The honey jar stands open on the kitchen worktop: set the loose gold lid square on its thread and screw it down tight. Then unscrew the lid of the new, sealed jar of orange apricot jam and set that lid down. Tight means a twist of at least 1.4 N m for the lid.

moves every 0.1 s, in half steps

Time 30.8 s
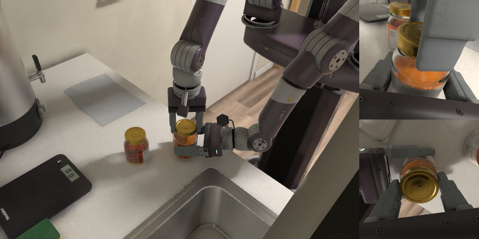C543 R512649402501600499401501486060e541548448 L506663404403520512513501599074e593591412

R503496502502398501500
R503496502500386500500
R502496504499388502500
R502498504499390502500
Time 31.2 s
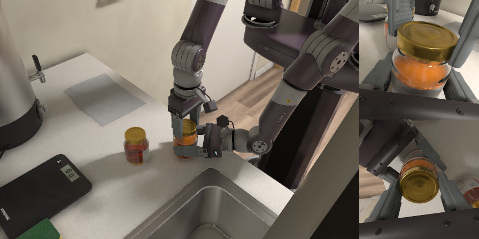C543 R512649402501600500441500419060e541548448 L506663405403520516516501599074e593592411

R502496504499392502500
R502496504500392500500
R502496504500390500500
R502496504498390499500
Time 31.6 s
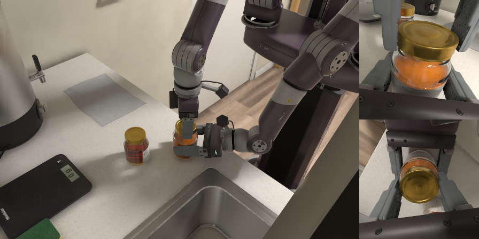C543 R512649402500600500518500402060e541548448 L506663405403521516516501599074e593592411

R502496504498390499500
R501496503498392499500
R502496501498392499500
R502496501498392499500
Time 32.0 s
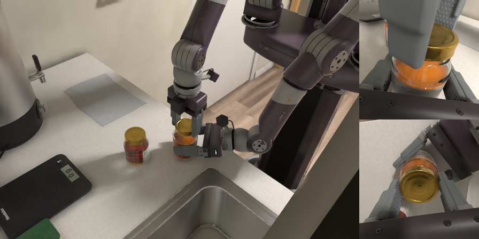C543 R512649403500600500583500444060e541548448 L506663405404521516516501599074e593591411

R502496501498392499500
R502496501498392499500
R502496501498390499500
R502496501498390499500
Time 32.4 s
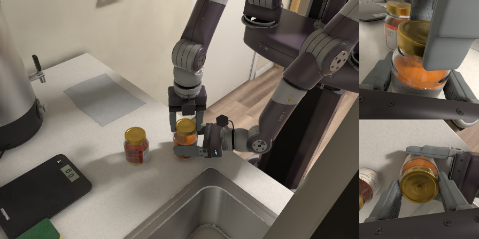C543 R512649403500600500598500520060e541548448 L506663405404521516516501599074e593591411

R502496501499390497500
R502496501499392497500
R502496501499390497500
R503496502499390497500
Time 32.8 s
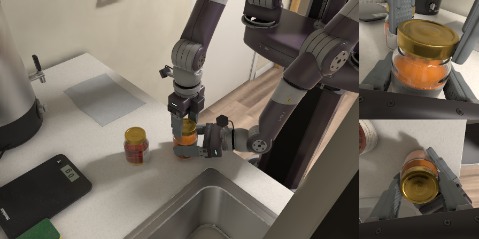C543 R511649402500600500554500584060e541548448 L506663405404521516516500599074e593591411

R503496502499390497500
R503494502499390497500
R502492501501390498500
R502492501500416500500
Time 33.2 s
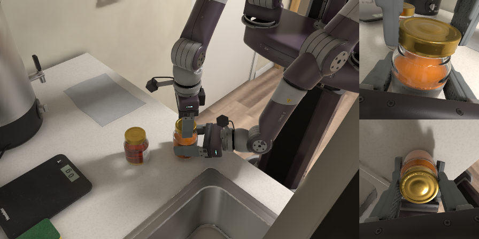C543 R511648402500600501479499598060e541548448 L506663405404521516516500599074e593591411

R502496501500458500500
hold
Re495494497
hold
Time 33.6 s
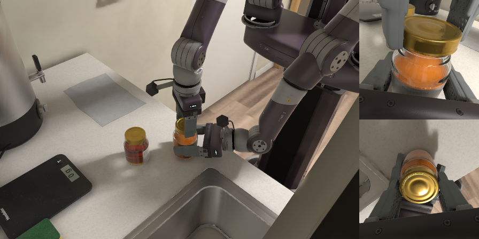C543 R511648402500600501468499595060e541548448 L506663405404521516516500599074e593591411

R502498501
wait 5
L495492492
L484482476
R503486507500498500500 L466474451502494501500
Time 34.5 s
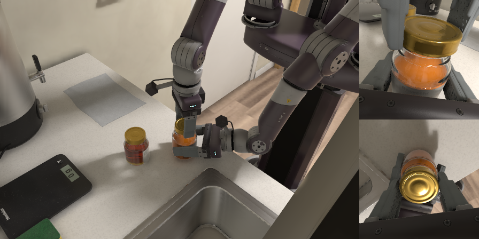C543 R511648402499600500469500595060e541548448 L506663404404521516517501599074e593591411

R510468518 L449474422502482501500
R521480543508490495500 L435480395507468500500
R502502504500500500500 L506496509502502501490
L541510572497520498490
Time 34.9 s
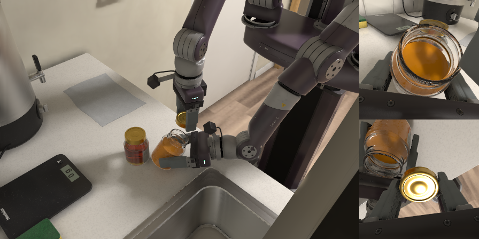C543 R511644401498600496466503594060e542544450 L498661394402520508510508599075e591594409

L526500542501512498490
hold
hold
L502496501
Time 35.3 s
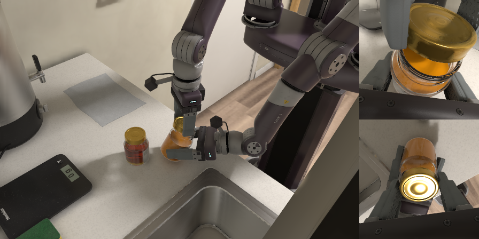C543 R510644399497600494467505594060e542545450 L501662399403521514515507599074e592592410

hold
hold
hold
hold
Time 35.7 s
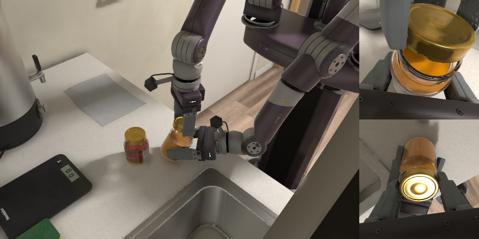C543 R510644399497600494467505594060e542545450 L501661399403520514515507599074e592592410

hold
hold
hold
hold
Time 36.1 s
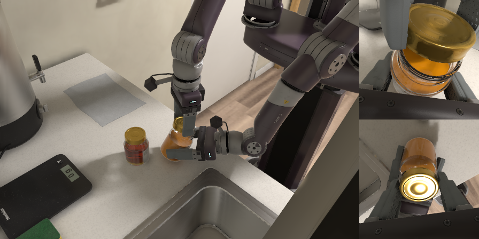C543 R510644399497600494467505594060e542545450 L501661399403520514515507599074e592592410

hold
R503496502
R502480504
R503464511
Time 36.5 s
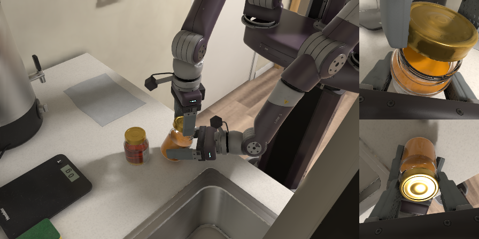C543 R510642399497600494467505594060e542544450 L501661399403520514515507599074e592592410

R494462536501500498500
R487476564505500496500 L503494499500498500500
R481506577508500491500 L497492486502494497500
R482538576510500487500 L489490472502488492500
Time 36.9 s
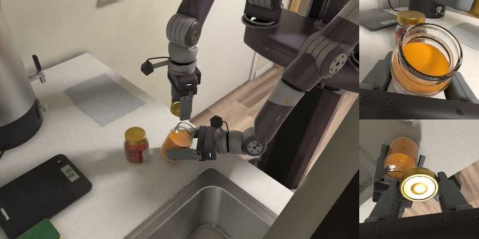C543 R508638408499600496467504594060e540539456 L501661399403521513514507599074e592592410

R488568554511500486500 L482492456504482486500
R497586531510500487500 L478494447505478480500
R502596515507500492500 L478496444507474476500
R502596508 L481498446507472476500
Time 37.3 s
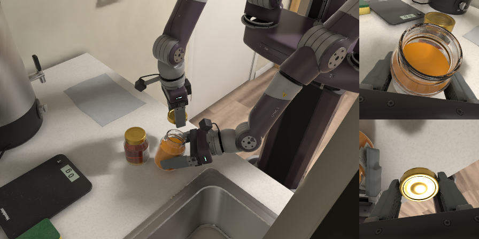C543 R506653418509600503467500595060e533550453 L497661389405532501502502600074e590587409

R503582507500500500500 L482500452506472478500
R504566505 L478498452506472478500
R503546502 L475498449509472477500
R503530499 L469498444508474479500
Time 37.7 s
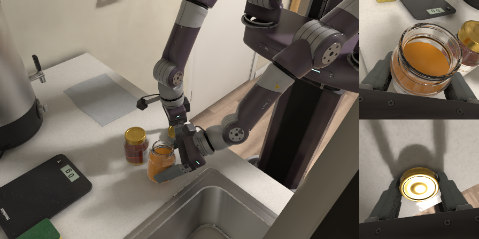C543 R506671419510599504467500595060e529561450 L491662377415550483479498598074e585585409

R503512499 L460498438504482486500
L454496437501492494500
L460496446
L473494460
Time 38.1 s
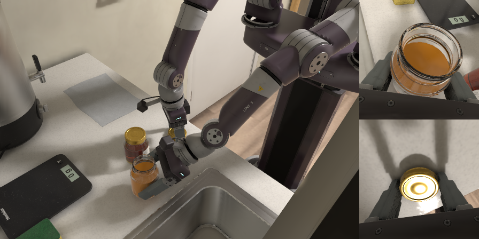C543 R506672419510599503467500594060e529562450 L482662366421557478471497596074e577589403

L486494480
hold
hold
hold
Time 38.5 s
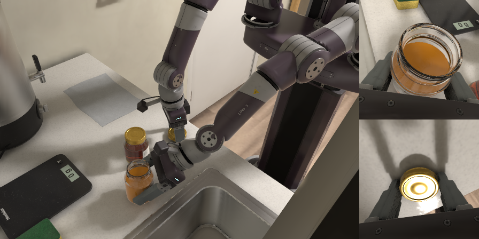C543 R506672419510599503467500595060e529562450 L479662362420556478471497596074e576590402

hold
hold
hold
hold
